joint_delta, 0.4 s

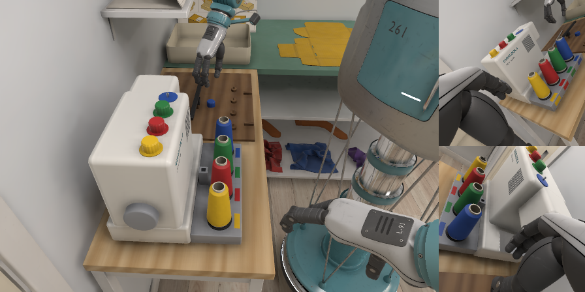R joints 33 77 -44 117 70 -46 5, 425 -327 206, 1 -1 -100, 85 52 0, 41, tips 15 19 124, 21 74 125, 4 75 125. L joints 46 50 -36 89 98 -67 -37, 496 237 254, -4 -27 -96, -52 83 -21, 96, tips 15 12 123, 21 -106 124, 4 -106 125. Torso joints 408. Base. Camera 722 368 624, -31 -68 -66, -91 42 0

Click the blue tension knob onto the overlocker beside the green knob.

R400548472357832615001500t500500500i500500500m500500500 L501500500500499500501500 B500500500
